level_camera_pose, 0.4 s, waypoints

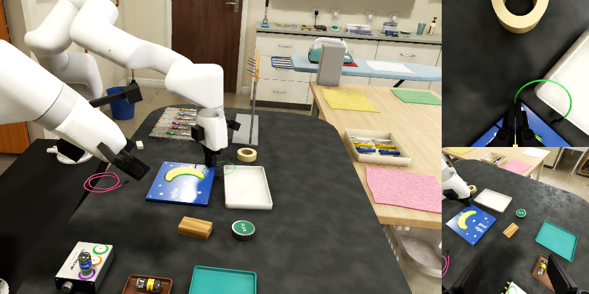R -145 331 601, 63 71 32, 45 0 -89, 89. L -2 526 978, 6 100 4, 63 0 -78, 1. Camera 1412, 2 44 90, 100 -5 0
R464583400563571532545500411089 L499632494506600504563500422001

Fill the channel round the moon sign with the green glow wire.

L495632496502600502584500446000
